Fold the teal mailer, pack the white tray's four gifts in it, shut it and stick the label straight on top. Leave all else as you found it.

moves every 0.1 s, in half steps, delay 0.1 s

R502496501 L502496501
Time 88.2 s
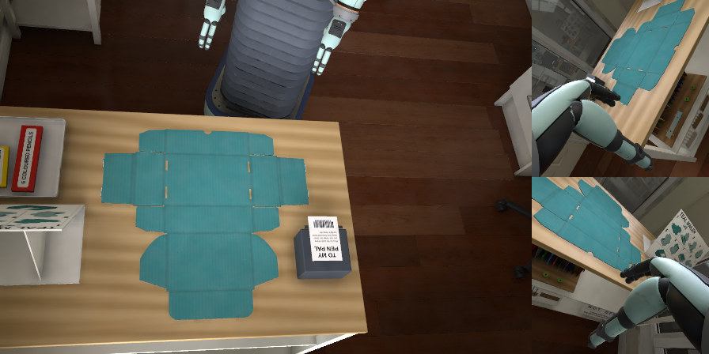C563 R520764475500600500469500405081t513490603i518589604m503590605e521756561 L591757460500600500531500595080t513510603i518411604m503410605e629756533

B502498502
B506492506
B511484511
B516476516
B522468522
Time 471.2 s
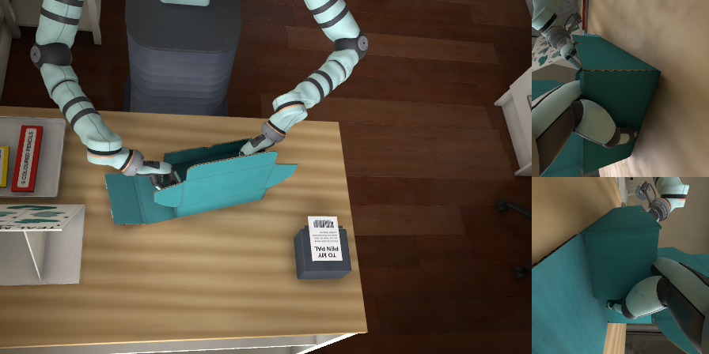C563 R502801374541574447591473531000t513533604i518541605m504545605e424773447 L554801393516582446597497525013t512476605i518449605m503451605e615762477

Lt502485495i499507498m501504498
Lt501488497i500505499m501502499
Lt501491497i500503499
Lt501493498i500502499m500501499
Ri497481490m499492497 Lt501495499i500501500
Lt500496499i500501500m500501500
Lt501493498i500503499
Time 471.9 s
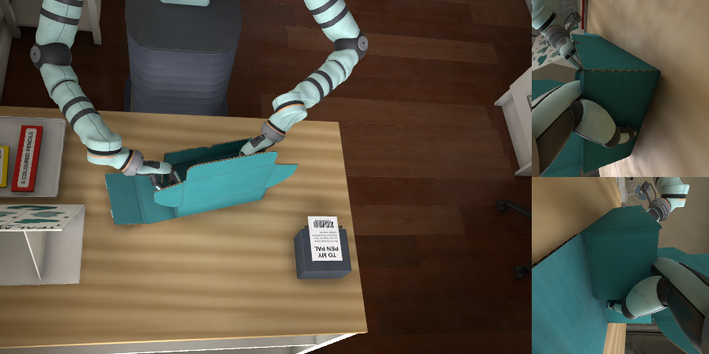C563 R502801374541574447591473531000t513533604i518541605m503545605e424773447 L554801393517582446597497525013t513476604i517449605m504451605e615762477

Ri497480489m501494497 Lt501487496i500506498m500503499
L508514499t501486495i500507497m500504498
Lt501485495
Lt501485495i499507497m500504498
Lt502482494i499509497m500505498
Lt502481493i499510496
Lt502480493i500511496m500506497
Lt502481494m500506498
hold
Lt501483494i499509497m501505498
Lt501487496i499506498m501504498
Lt501488496
Li500506498m500503498
hold
Lt501485495i500508497m500504498
Lt502481494i500510497m500506498
Lt502480493i500511496
Lt502479493m500507498
Lt502481493i499510496m500506497
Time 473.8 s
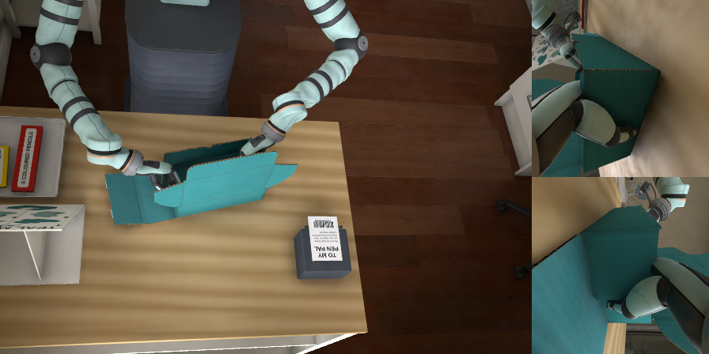C563 R502801374540575447591473531000t513533604i518541605m503545605e424773447 L554801393517582446597497525010t513474604i518450605m503452605e616762477

Lt501484495i499508497m500505498
Lt501487496i499506498m501504498
Lt501488496
Lm500503498
L510516500t501487496
Lt501483495i499508497m500505498
Rt507526487m501493496 Lt502480493i499511496m501506498
Lt502479492m501507497
Lt502480493
Lt502482493i500510496m500506497
hold
Lt501484495i500509497m500505498
Li500508497
Lt502481493i500510496m500506497
hold
hold
Lt502480493i499511496
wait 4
Lt502478491i499513495m501507497
L510514500t502477491
hold
Lt502477490i500513494
Lt502477491
hold
hold
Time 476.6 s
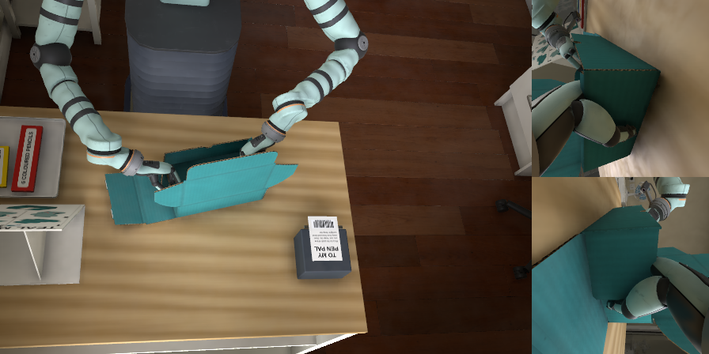C563 R502801374540575447591473531000t513533604i518541605m503545605e424773447 L554801394517582446597496525010t513474604i516451604m504452605e616762477

hold
Lt503473488i500516494m500509496
Lt503472487i500516493
Lt503471486i500518492m500510495
Lt503472488i501517493
Lt503473488i499516493m500509496
Lt502475490i496512495m501507497
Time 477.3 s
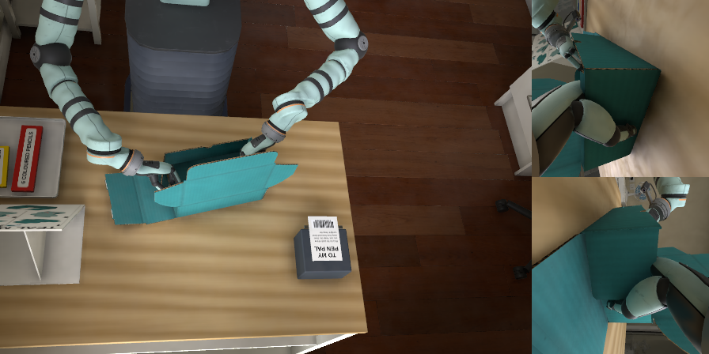C563 R502801374540575447591473531000t513533604i518541605m503545605e424773447 L554801393518582446597496526006t514473604i521453604m503454604e616762477

Lt501479492i497509496m501505498
Lt501482494i498508497m501504498
Lt501485495i498506497m500504498
Lt501487496i499505498m500503499
Lt500488496i500504498
Lt501483494i500507497m500504498
Lt502479492i499510496m500506497
Lt502476490i499512495m500507496
Lt502475489i499513494
hold
hold
Lt502476490i499512495
hold
Lt502478491i500511495m500506497
Lt502479492i500510496
Lt502480493i500509496m500505498
Lt502478491i499510495m501506497
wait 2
Lt502475490i500512495m500507497
